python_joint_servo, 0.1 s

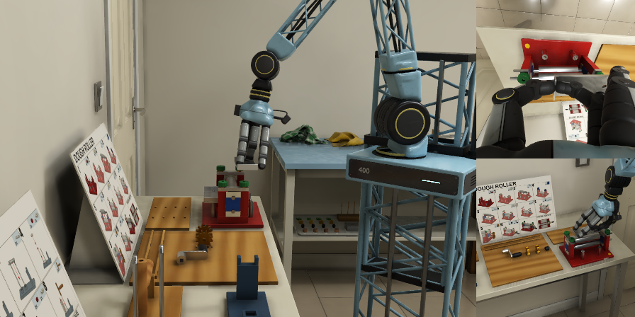R joints 45 6 -1 135 16 29 -102, 413 -316 1026, 23 -5 -97, 73 67 14, 0, tips 0 -12 157, 30 107 171, 0 8 159, -30 98 175. Torso joints 498. Base. Camera 1805 712 1404, -78 -59 -21, -61 79 2
arm.servo_j([0.789, 0.113, -0.020, 2.355, 0.286, 0.499, -1.776])
arm.gripper.move(0.000)
arm.move_thumb(0.000, -0.012, 0.157)
arm.move_index(0.030, 0.107, 0.171)
arm.move_middle(0.000, 0.008, 0.159)
arm.move_ring(-0.030, 0.098, 0.175)
torso.move(0.498)
base.move(0.000, 0.000, 0.000)

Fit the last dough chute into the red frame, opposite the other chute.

arm.servo_j([0.836, 0.134, -0.029, 2.404, 0.337, 0.448, -1.883])
arm.move_thumb(0.000, -0.001, 0.150)
arm.move_index(0.030, 0.108, 0.170)
arm.move_middle(0.000, -0.011, 0.147)
